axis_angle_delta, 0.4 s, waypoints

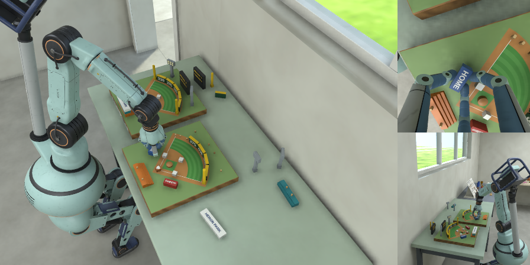R 203 -259 57, 6 10 -99, 54 -84 -5, 23, tips 0 -23 146, 14 11 144, -14 10 144. Base. Camera -220 -1094 1154, 41 53 -74, 78 -62 -1

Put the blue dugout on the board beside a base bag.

position: 0.0 0.0 0.0; rotation: -0.88 0.07 -0.48 0.1; gripper: 0.9; thumb: 0.0 0.6 -0.3; index: -0.2 -0.3 -0.1; middle: 0.2 -0.4 -0.1
base: -0.1 -0.1 0.0
